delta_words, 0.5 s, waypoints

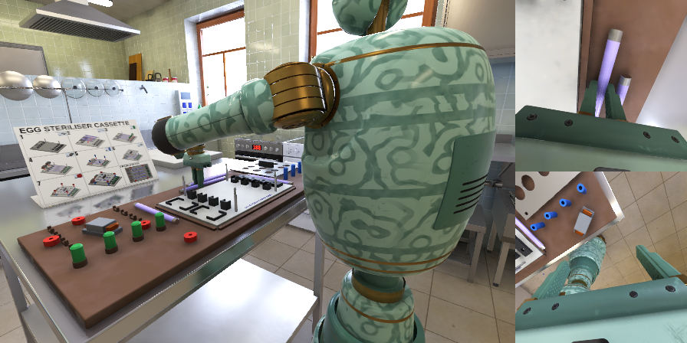R 304 82 1045, 0 100 0, 84 0 55, 110. L -228 290 908, 0 100 0, -75 0 66, 15. Base. Camera 323, -1 26 97, 100 3 0

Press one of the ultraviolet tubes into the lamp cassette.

R right 0 L right 10 up 74 near 12 ccw 2 close 15
